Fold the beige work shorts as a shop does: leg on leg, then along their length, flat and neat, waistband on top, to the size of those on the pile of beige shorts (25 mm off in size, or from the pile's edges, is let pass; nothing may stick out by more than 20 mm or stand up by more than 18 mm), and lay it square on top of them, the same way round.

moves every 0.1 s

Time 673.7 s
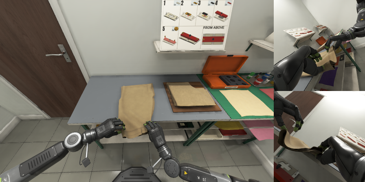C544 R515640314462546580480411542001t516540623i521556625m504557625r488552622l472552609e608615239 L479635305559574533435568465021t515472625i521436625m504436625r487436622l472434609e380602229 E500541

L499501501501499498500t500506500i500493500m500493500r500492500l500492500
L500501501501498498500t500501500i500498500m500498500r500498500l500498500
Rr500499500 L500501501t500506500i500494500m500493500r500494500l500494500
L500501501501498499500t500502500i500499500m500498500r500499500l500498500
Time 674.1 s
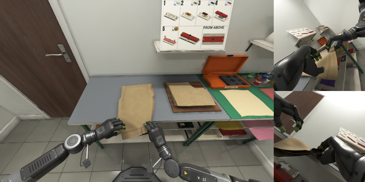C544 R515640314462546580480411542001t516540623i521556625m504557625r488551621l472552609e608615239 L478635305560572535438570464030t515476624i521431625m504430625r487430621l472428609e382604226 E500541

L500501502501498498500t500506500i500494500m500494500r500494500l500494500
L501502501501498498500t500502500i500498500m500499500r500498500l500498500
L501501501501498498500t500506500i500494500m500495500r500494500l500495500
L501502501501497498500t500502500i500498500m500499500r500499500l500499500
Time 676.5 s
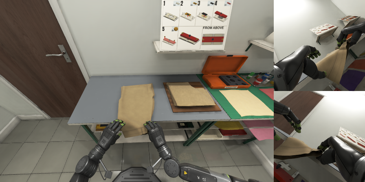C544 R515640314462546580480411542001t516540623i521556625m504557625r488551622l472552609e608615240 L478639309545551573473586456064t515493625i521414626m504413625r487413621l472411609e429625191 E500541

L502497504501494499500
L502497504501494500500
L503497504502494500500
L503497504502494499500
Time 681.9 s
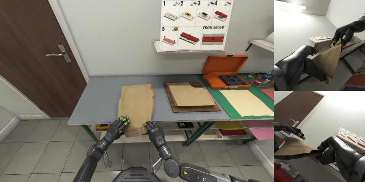C544 R515640314462546580480411542001t516540623i521556625m504557625r488551622l472552609e608615239 L485649317569531566478595479096t515512623i521395624m504394626r488393622l472396602e434632212 E500541

L508500503
L504500502499499501500t501499500i500501500m500501499r500501500
L502498501499497501500
L501497500498496501500t501498501i500501501m500502500r500503500l500502501
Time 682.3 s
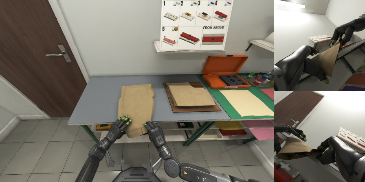C544 R515640314462546580480411542001t516540623i521556625m504557625r488551622l472552609e608615239 L486648318567532567477595477096t515512623i521399626m504395625r488394622l472396602e436632212 E500541

L500496500498495502500t500498501
L500495499498495502500t500496502i499500500m500504501r500502500
L500493498498495502500t500494501i500501500m500502500r500506500l500504502
L500493498498495502500t500490502i500504501m500503500
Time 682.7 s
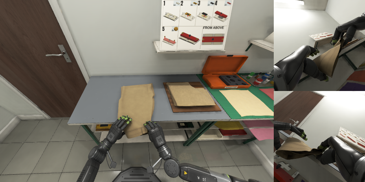C544 R515640314462546580480411542001t516540623i521556625m504557625r488551622l472552609e608615239 L486646317561536571476593473092t515506625i521399626m504398625r488399622l472400604e437632207 E500541

L500493498498496502500t500498500i500503500m500503500r500503500l500500501
L500493497498496501500t500499500i500499499m500505500r500502500l500499500
L500492498498495501500l500501500
L500493498498495502500t500497500i500496498m500504500r500503500l500504502
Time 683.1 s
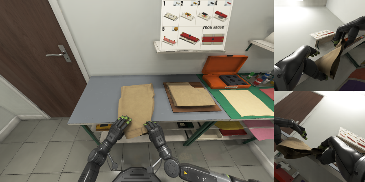C544 R515640314462546580480411542001t516540623i521556625m504557625r488551622l472552609e608615240 L486644316555539573476592469085t515504625i521405627m504403625r488402622l472401605e438631203 E500541

L499493498498495502500i500496498l500502501
L498494497498495501500t500497500i500497499m500504500r500504500e500497490
L498494497498495500500t499500500i500493498m500501500r500502500l500502501
L498494497499495501500t500494501i500496499m500502500l500503501
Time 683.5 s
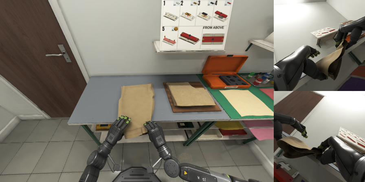C544 R515640314462546580480411542001t516540623i521556625m504557625r488551622l472552609e608615240 L485641315550542576477591465082t515501625i521404627m504406625r488406622l472403606e439629199 E500541

L498494497499495501500t500497500i500496498m500503500r500503500l500502501
L497494498499495501500i500503499m500505500r500505500l500502501
L497495497498495501500i501504498l500504502
L497494497498495501500t499498499i501504498m500505500r500505500l500503501
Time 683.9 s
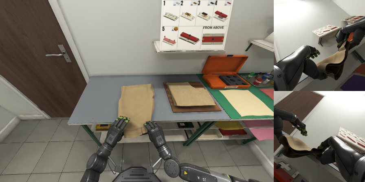C544 R515640314462546580480411542001t516540623i521556625m504557625r488551622l472552609e608615240 L484639314544545578478589461074t515498625i521408626m504411625r488410622l472407608e441628195 E500541

L497494497498495500500i500507499l500504501
L496494497499495500500t500496500i500505500m500504500r500504500l500505501
L496494496499495501500t500495500i500506500m500503500
L496494496499495501500t500497500i500501500m500501500r500505500l500505501
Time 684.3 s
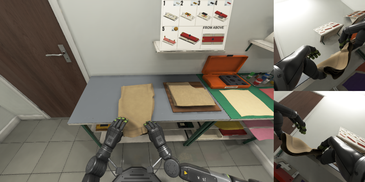C544 R515640314462546580480411542001t516540623i521556625m504557625r488551622l472552609e608615240 L482637312538546580480589458064t515494624i521414625m504415625r488415622l472413609e443626191 E500541

Lt500491500i500503500m500502500r500505500l500505500
Lt500499500i500501500m500501500r499500500l500501500
Lt500494500i500505500m500503500r500503500l500503500
Lt500501500i500501500m500499500r500497500l500497500
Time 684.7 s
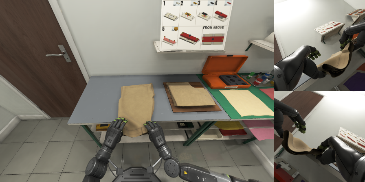C544 R515640314462546580480411542001t516540623i521556625m504557625r488551622l472552609e608615240 L482636312536547581481588458057t515489624i521417625m504417625r488418622l472417609e445625189 E500541

Lm500499500
hold
Li500499500
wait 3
L502500501499500505500t500498500i500501500m500501500r500504500l500504500
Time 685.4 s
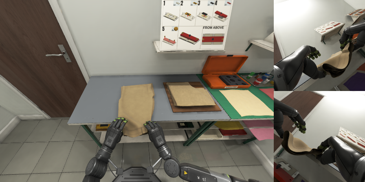C544 R515640314462546580480411542001t516540623i521556625m504557625r488551622l472552609e608615240 L482636312536547581481589458060t515491624i521416625m504416625r488415622l472413609e445625189 E500541

L504500501499500510500t500493500i500503500m500502500r500506500l500506500
L505501501500500513500t500499500i500501500m500501500r500504500l500503500
L504502500500500514500t500493500i500504500m500502500r500504500l500503500
L504502500500500514500t500499500i500502500m500502500r499500500l501500500
